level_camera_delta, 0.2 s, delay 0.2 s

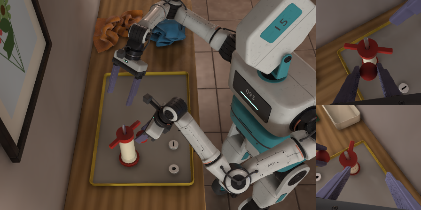R -188 1118 967, -33 87 -37, -75 -1 66, 89. L -104 1178 829, -47 85 23, 43 -1 90, 42. Base. Camera 1410, -3 77 63, 100 4 0

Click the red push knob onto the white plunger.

R500500500 L441449527500511501490 B500500500
